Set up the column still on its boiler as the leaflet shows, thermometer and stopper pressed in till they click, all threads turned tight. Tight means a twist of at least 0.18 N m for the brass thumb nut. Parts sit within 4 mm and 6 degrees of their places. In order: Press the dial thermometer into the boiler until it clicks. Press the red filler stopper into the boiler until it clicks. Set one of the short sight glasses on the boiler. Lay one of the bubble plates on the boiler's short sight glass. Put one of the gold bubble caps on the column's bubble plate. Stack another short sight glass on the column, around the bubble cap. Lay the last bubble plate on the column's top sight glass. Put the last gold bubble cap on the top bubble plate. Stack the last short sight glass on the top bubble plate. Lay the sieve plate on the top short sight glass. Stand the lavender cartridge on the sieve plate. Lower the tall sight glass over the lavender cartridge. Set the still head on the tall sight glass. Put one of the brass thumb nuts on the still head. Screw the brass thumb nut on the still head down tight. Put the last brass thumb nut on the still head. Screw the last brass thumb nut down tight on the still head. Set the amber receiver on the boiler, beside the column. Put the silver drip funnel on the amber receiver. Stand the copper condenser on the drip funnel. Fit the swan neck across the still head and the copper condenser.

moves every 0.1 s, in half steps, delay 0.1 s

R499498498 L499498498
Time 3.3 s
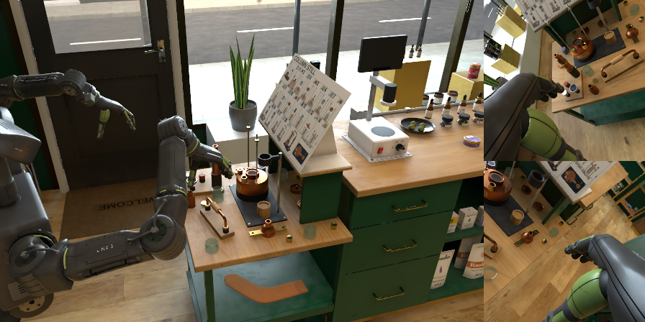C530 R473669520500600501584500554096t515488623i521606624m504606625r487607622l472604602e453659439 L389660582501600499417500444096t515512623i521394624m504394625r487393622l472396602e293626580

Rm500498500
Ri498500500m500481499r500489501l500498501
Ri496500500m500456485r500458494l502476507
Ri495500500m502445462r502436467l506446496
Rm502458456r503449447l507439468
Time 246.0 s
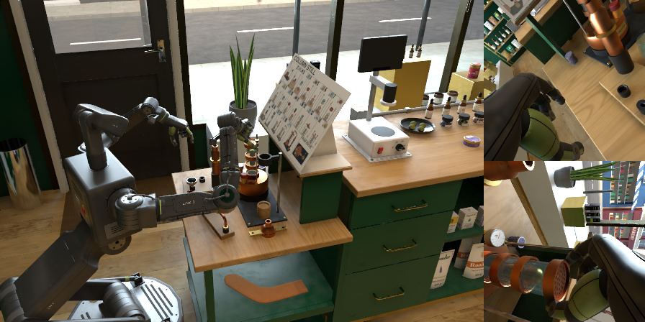C530 R508701638565574515477500597034t516513624i516580626m506545563r490543556l478542551e483710550 L430724682517599500401517499041t515491624i515415625m507456574r490460566l478460559e337723698

R502498499499500503500
R507498500497500507500
R510498501498500508500
R504500499499500506500
R499504498
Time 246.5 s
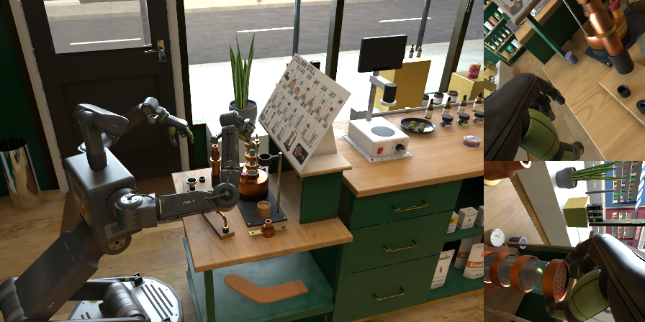C530 R509702639562578514477500597034t516513624i516580626m506545563r490543556l478542551e483709551 L430724682517599500401517499041t515491624i515415625m507456574r490460566l478460559e337723698

R499508498t500520497
R501510497
R501508497
R498508497
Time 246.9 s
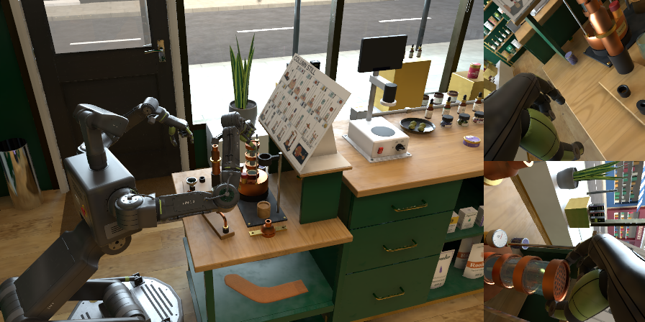C530 R509704639561578514477501597034t516513624i516580626m506545563r490543556l478542551e483711551 L430724682517599500401517499041t515491624i515415625m507456574r490460566l478460559e337723698

R498510497
R501510497
R501510497
R499496498500500500500
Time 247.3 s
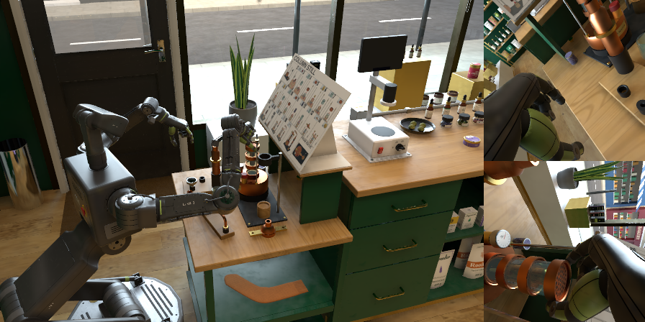C530 R509706639562577514477500597034t515513624i515579626m506545563r490543556l478542551e483712550 L430724682517599500401517499041t515491624i515415625m507456574r490460566l478460559e337723698

hold
hold
hold
hold
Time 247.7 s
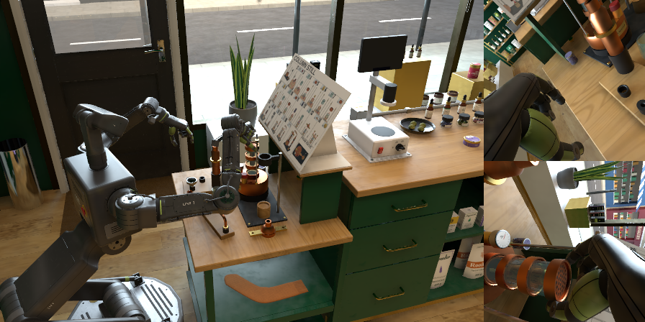C530 R509705639561578514477500597034t515513624i516579626m506545563r490543556l478542551e483712550 L430724682517599500401517499041t515491624i515415625m507456574r490460566l478460559e337723698

hold
hold
R502496496
R505496497
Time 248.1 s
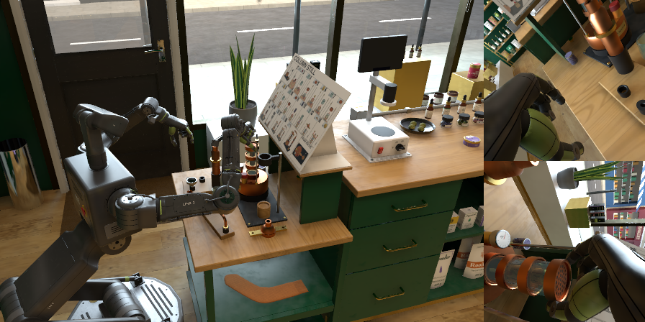C530 R509705639562578514477500597034t515513624i516579626m506545563r490543556l478542551e483712550 L430724682517599500401517499041t515491624i515415625m507456574r490460566l478460559e337723698

hold
R502498499
R501498497
hold
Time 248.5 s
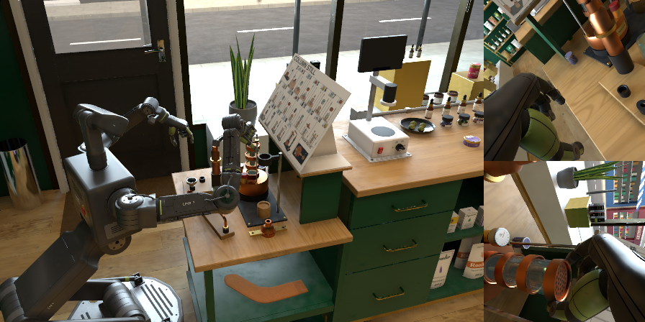C530 R510705639562578514477500597034t515513624i516579626m506545563r490543556l478542551e483712550 L430724682517599500401517499041t515491624i515415625m507456574r490460566l478460559e337723698

hold
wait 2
Rt502515498i501484498
Rt500505500i500495500
Rt500499500i500501500
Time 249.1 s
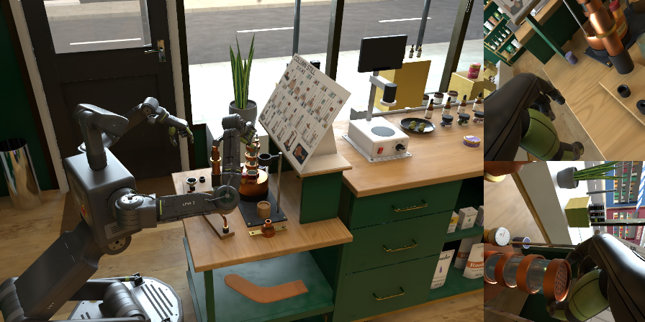C530 R510705639562578514477500597034t516513624i516580626m506545563r490543556l478542551e483712550 L430724682517599500401517499041t515491624i515415625m507456574r490460566l478460559e337723698

Rt499497500i500503500
Rt499495500i500505500
Rt500490500i500510500m500499505r500498504l500498504
Rt500493500i500508500m500498507r500499503l500499503
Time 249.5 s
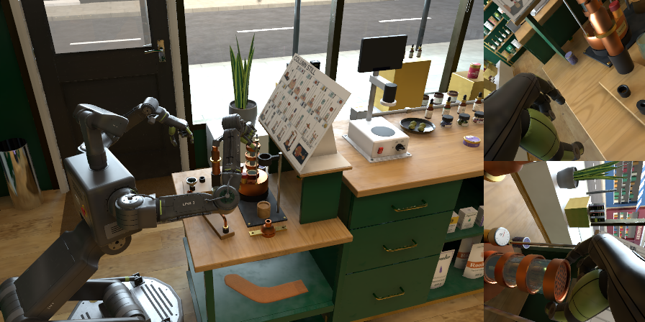C530 R510705639562578514477500597043t515507624i515586626m506545564r490543557l478541551e483712550 L430724682517599500401517499041t515491624i515415625m507456574r490460566l478460559e337723698

Rt500496500i500504500m500498507r500498507l501498506
R498496497m500500506r500500504l501499503
R487486494501502502500m500500504r500500504l500500502
R471472492502504506500t500501500m500500503r500500502l500500502
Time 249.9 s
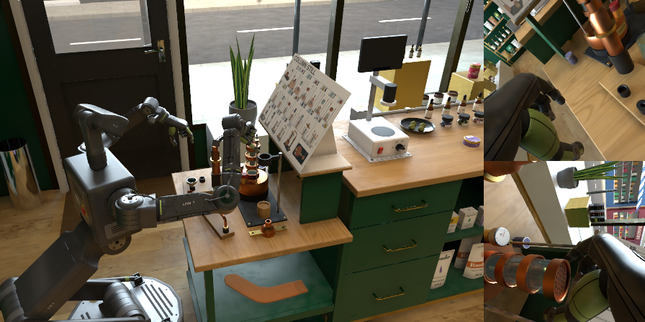C530 R509704638561578514478500597049t515503624i515590626m506544572r490541563l479539556e483711550 L430724682517599500401517499041t515491624i515415625m507456574r490460566l478460559e337723698

R456458488503506508500r500500502
R446452480504508509500
R442450466505512516500r500500502l500500502
R442458452506518520500r500499501
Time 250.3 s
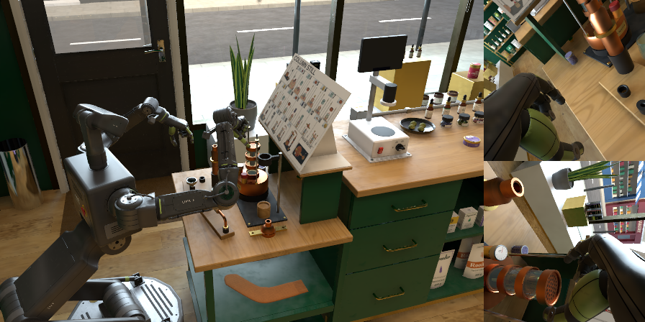C530 R500696635557581513482496598048t515504624i515590626m506543574r490541565l478539558e483708551 L430724682517599500401517499041t515491624i515415625m507456574r490460566l478460559e337723698

R461480440506524520500r500499501
R480502432506528520500l501500500
R496520428507528522500
R505532423505528523500
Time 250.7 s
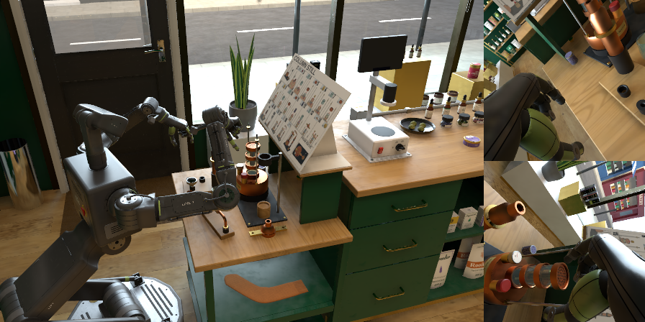C530 R492695620545589508504489599048t515504624i515590626m506543574r490540566l479539559e484708544 L430724682517599500401517499041t515491624i515415625m507456574r490460566l478460559e337723698

R511538421506528520500
R515540424508530519500e504528421
R519544423508530519500e499520403
R521544422508530519500
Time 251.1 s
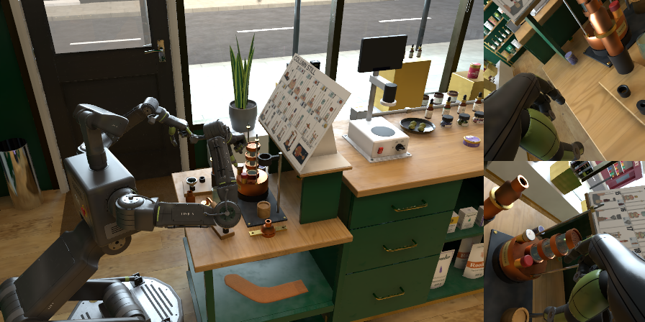C530 R495704604532594505527486595048t515504624i515590626m506543574r490540566l479539559e485714526 L430724682517599500401517499041t515491624i515415625m507456574r490460566l478460559e337723698

R522546424510530520500
R526546426512530518500
R530546428511530517500
R531544430511530517500
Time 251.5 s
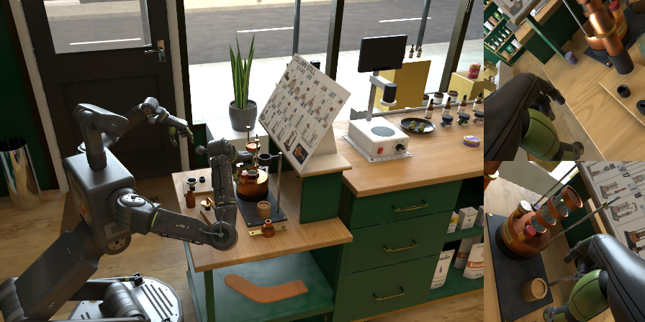C530 R500715588521598507550484585048t515504624i515590626m506543574r490540566l479539559e481722508 L430724682517599500401517499041t515491624i515415625m507456574r490460566l478460559e337723698

R531538437511528514500
R529532445510526512500
R523524459508520509500
R518518469506514506500
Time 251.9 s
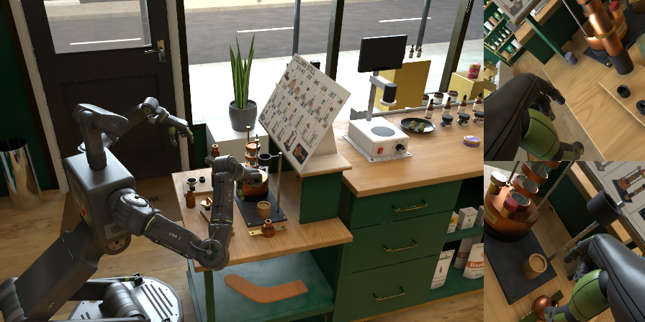C530 R506722576513598511567483573048t515504624i515590626m506543574r490540566l479539559e474724493 L430724682517599500401517499041t515491624i515415625m507456574r490460566l478460559e337723698

R511508483
R504500495501502502500
R498498501
hold
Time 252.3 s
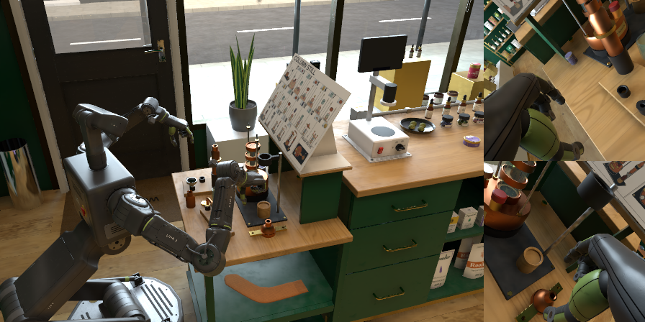C530 R508724574512599513569483570048t515504624i515590626m506543574r490540566l479539559e473724491 L430724682517599500401517499041t515491624i515415625m507456574r490460566l478460559e337723698

hold
R499494498 L499492498
R499484498e500484500 L499482498e500486500
R500472500e499470498 L498472501e500472500
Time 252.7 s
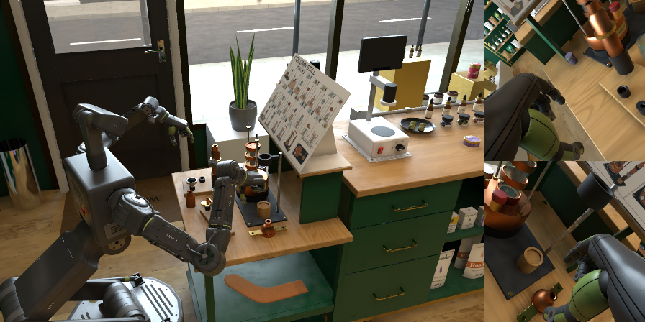C530 R508723574512599512569483570048t515504624i515590626m506543574r490540566l479539559e473724491 L430723682517599500401517499041t515491624i515415625m507456574r490460566l478460559e337723698

R498460501e499460498 L498462501e497462499
R497454499e501456502 L497456499e500458500
R497446499e503454505 L499446498e506454501
R499448498e503456505 L499448498e506456501
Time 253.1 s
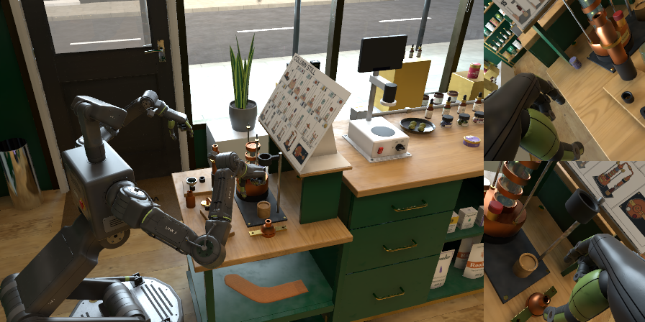C530 R507713574512599512569483570048t515504624i515590626m506543574r490540566l479539559e473714491 L430713682517599500401517499041t515491624i515415625m507456574r490460566l478460559e338713698

R500454500e502458503 L500454500e503458501
R500460500e500462500 L500460500e500462500
R497458499e500460500 L499458498e500460500
R497460499e500460500 L497460499e498460501
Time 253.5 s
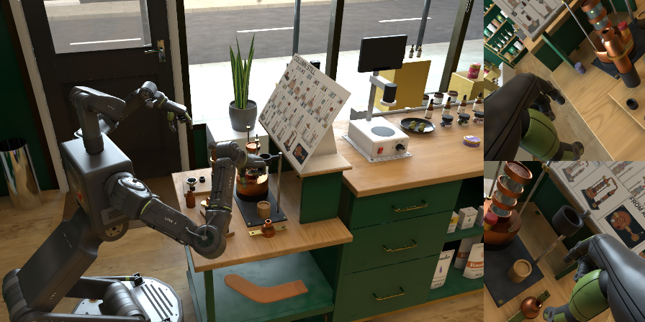C530 R508704575512599513569483570048t515504624i515590626m506543574r490540566l479539559e473705491 L430704682517599500401517499041t515491624i515415625m507456574r490460566l478460559e338704698

R499464498e500466500 L497464499e498466501
R499468498e500470500 L497468499e500470500
R497468499e500470500 L499468498e500472500
R497468499e500470500 L499470498e499470498
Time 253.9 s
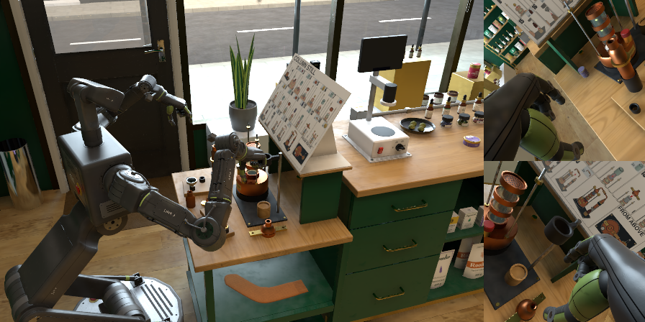C530 R508696574512599513569483570048t515504624i515590626m506543574r490540566l479539559e473698491 L430697682517599500401517499041t515491624i515415625m507456574r490460566l478460559e338697699

R497462499e500466500 L497464499e500466500
R499464498e500464500 L498462501e500466500
R499464498e500466500 L498464501e500466500
R497464499e500466500 L499466498e500466500
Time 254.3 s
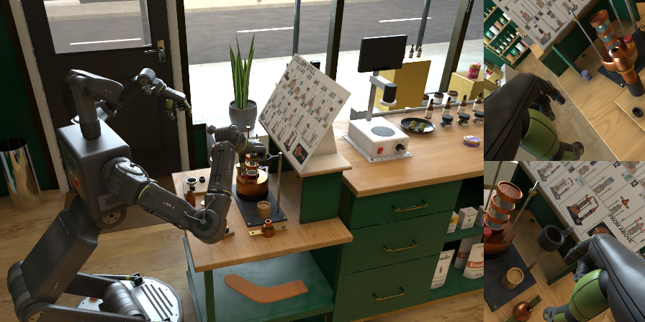C530 R508689574512599512569483570048t515504624i515590626m506543574r490540566l479539559e473691491 L430689682517599500401517499041t515491624i515415625m507456574r490460566l478460559e338690698

R497464499e500466500 L497464499e500466500
R497464499e500466500 L497464499e500466500
R499466498e500466500 L497466499e499468498
R499464498e499464498 L497464499e499464498
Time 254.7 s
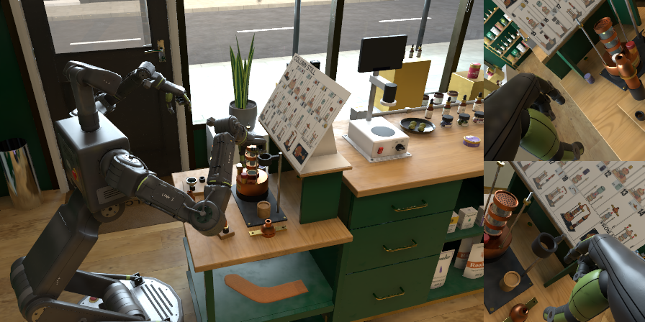C530 R508682574512599512569483570048t515504624i515590626m506543574r490540566l479539559e473684491 L430682682517599500401517499041t515491624i515415625m507456574r490460566l478460559e338683698

R497458499e500460500 L499458498e500460500
R497456499e501460502 L499458498e500460500
R497462499e499462498 L497462499e497462499
R497470499e496462493 L497470499e494466499
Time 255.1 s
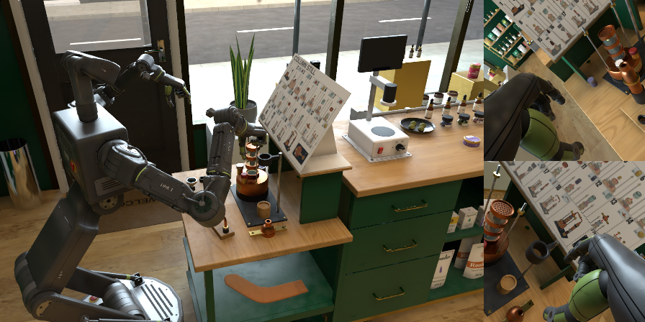C530 R508674575512599513569483570048t515504624i515590626m506543574r490540566l479539559e473675491 L430674682517599500401517499041t515491624i515415625m507456574r490460566l478460559e338674698

R499480498e497474495 L497480499e494476499
Re498490497
hold
hold
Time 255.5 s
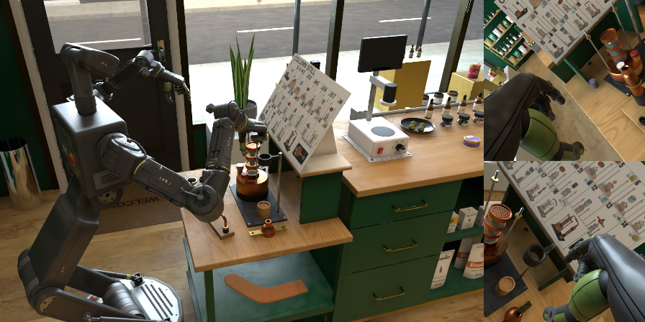C530 R508672574512599513569483570048t515504624i515590626m506543574r490540566l479539559e473672490 L430672682517599500401517499041t515491624i515415625m507456574r490460566l478460559e337671698

hold
R497496499
L499496498 B500502495
B501508482
B503515464
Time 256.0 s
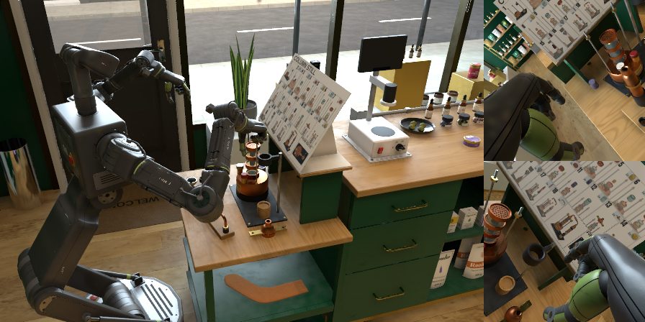C530 R508672573512599513570483570048t515504624i515590626m506543574r490540566l479539559e472672490 L431672682517599500401517500041t515491624i515415625m507456574r490460566l478460559e338671699

B505521449
L494500506 B506526439
B507529435
B507528436
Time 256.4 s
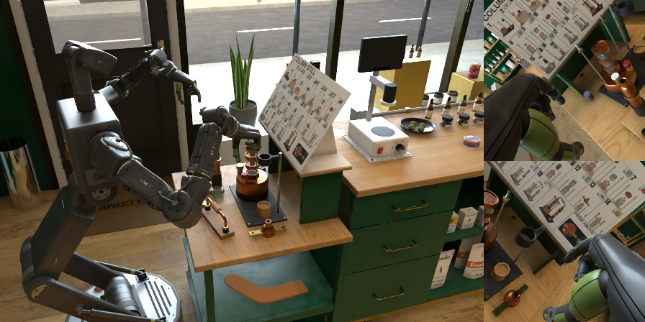C530 R502671559514599510581483556048t515504624i515590626m506543574r490540566l479539559e451672483 L446672679517599497403517518041t515491624i515415625m507456574r490460566l478460559e358671713

B506524442
B504519453
B502513469
hold
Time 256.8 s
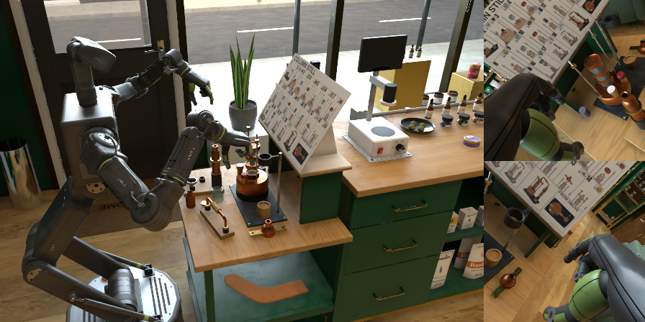C530 R495671548515599508588483544048t515504624i515590626m506543574r490540566l479539559e434672479 L458672675516599494407517532041t515491624i515415625m507456574r490460566l478460559e375671721

hold
hold
hold
hold
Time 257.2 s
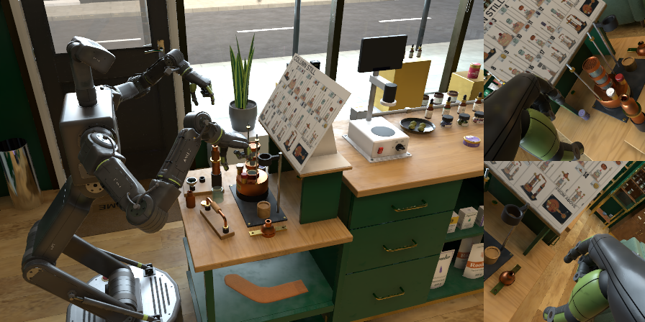C530 R495672547515599508588483543048t515504624i515590626m506543574r490540566l479539559e434672479 L458672674516599494407517532041t515491624i515415625m507456574r490460566l478460559e375671721

hold
hold
hold
hold
L513520498503500501500
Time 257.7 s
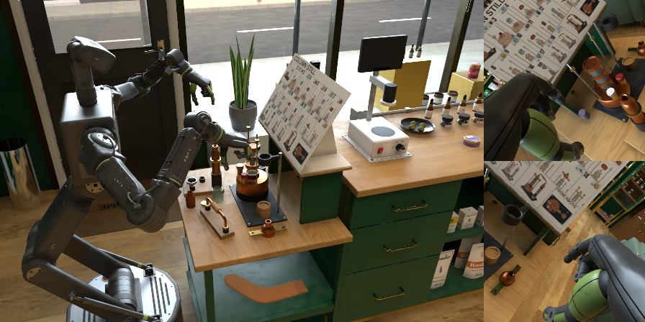C530 R495671547515599508588483544048t515504624i515590626m506543574r490540566l479539559e434672479 L458672675516599494407517532041t515491624i515415625m507456574r490460566l478460559e375671721

L532546498
L546566497504500502500
L552574495504500502500
L556578495506500501500
